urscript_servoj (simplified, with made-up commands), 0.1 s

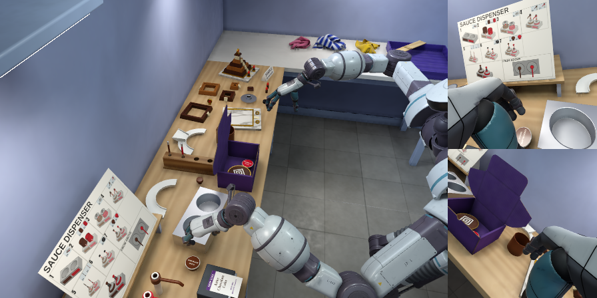R joints 70 86 -42 114 76 -52 17, 669 -467 221, 10 2 -99, 97 23 10, 119, tips 21 -14 152, 30 129 153, 6 129 155. L joints 73 33 -24 87 30 -83 49, 908 321 159, 11 -24 -96, -90 -44 0, 66, tips 21 -15 153, 30 -101 155, 5 -101 155. Torso joints 450. Base. Camera 684 1038 1234, 15 -74 -66, -98 -19 -1
right: servoj([1.2229, 1.4948, -0.7324, 1.9903, 1.3275, -0.9012, 0.3044])
right: rq_move(0)
right: set_thumb([0.021, -0.014, 0.152])
right: set_index([0.030, 0.129, 0.153])
right: set_middle([0.006, 0.129, 0.155])
left: servoj([1.2735, 0.5813, -0.4245, 1.5254, 0.5184, -1.4526, 0.8636])
left: rq_move(113)
left: set_thumb([0.021, -0.015, 0.153])
left: set_index([0.030, -0.101, 0.155])
left: set_middle([0.005, -0.101, 0.155])
set_torso([0.450])
set_base([0.000, 0.000, 0.0000])

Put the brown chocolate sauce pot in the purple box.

right: servoj([1.2220, 1.4937, -0.7333, 1.9894, 1.3268, -0.9015, 0.3043])
right: set_index([0.030, 0.130, 0.153])
left: servoj([1.2698, 0.5864, -0.4166, 1.4655, 0.4624, -1.4245, 0.9079])
left: set_middle([0.006, -0.101, 0.154])
